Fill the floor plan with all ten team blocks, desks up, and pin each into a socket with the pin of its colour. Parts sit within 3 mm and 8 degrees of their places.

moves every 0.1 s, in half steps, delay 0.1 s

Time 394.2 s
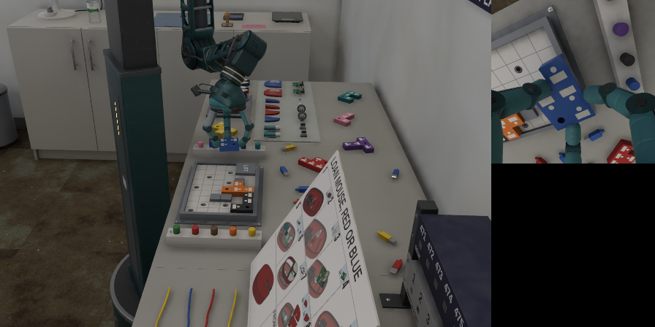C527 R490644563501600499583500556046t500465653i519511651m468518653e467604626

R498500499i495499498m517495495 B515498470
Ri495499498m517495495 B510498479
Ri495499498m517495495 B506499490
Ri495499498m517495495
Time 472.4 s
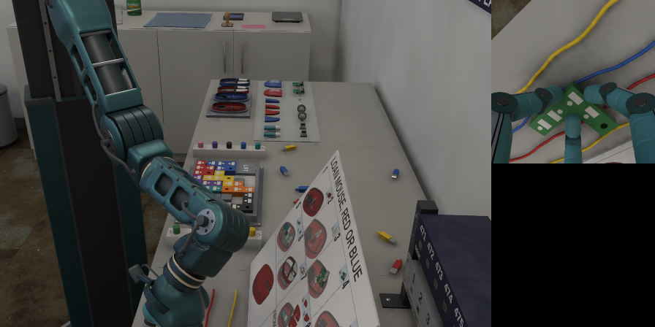C527 R476661400500600500594500535029t500478652i519511652m480512652e452592457

R500470500
R500458500
R503452503501500498500
R507452510501500494500
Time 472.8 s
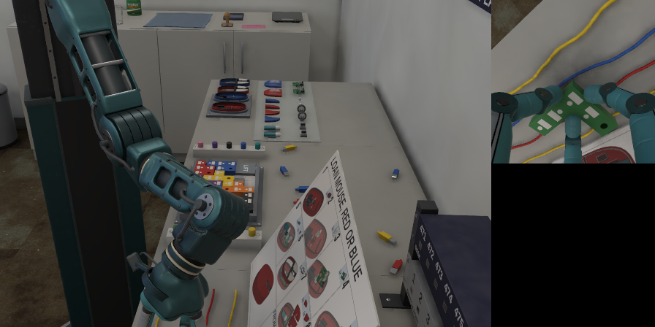C527 R476654400500600499594500535029t500478652i519511652m480512652e452593458

R515464524499500487500t500506498i493496498m508495497
R523478541498498479500t500507497i492495497m509494496
R533492563499496469500t500508497i491495496m510493495
R540500582498496460500
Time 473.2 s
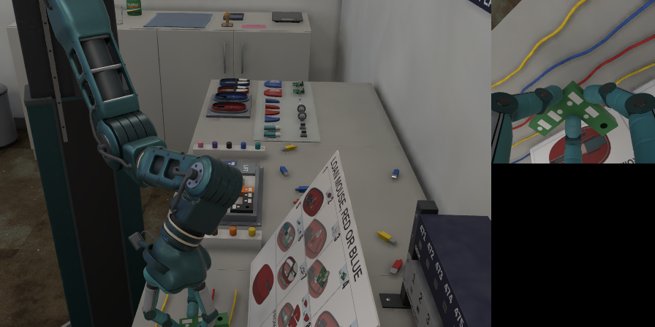C527 R480647406513599498593489536028t500478652i519511652m480512652e449597463

R540500595500498456500m510493495
R541498604503502455500
R538496610506508457500
R536494615511512457500
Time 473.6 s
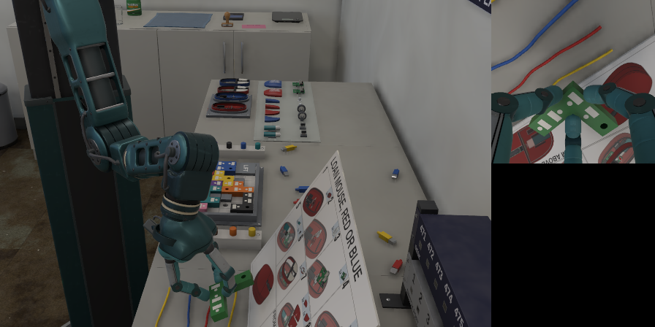C527 R490647428543590499584460535028t500478652i519511652m480512652e438607479

R533492616518518460500
R533492616525524465500
R533492616530530472500
R534492614535534476500
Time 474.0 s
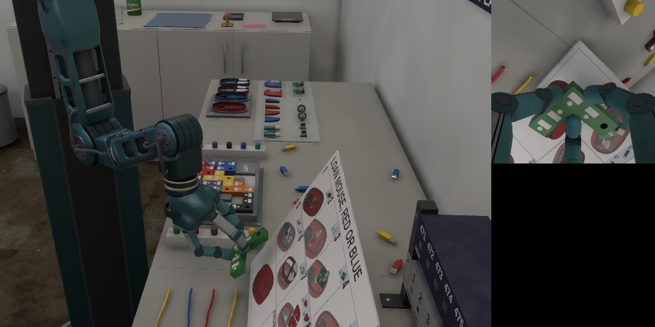C527 R498645454566575501574434515028t500478652i519511652m480512652e426612494

R537492613539536482500
R539490612543538489500
R537490611546542496500m510493495
R536490609547544504500m510493495
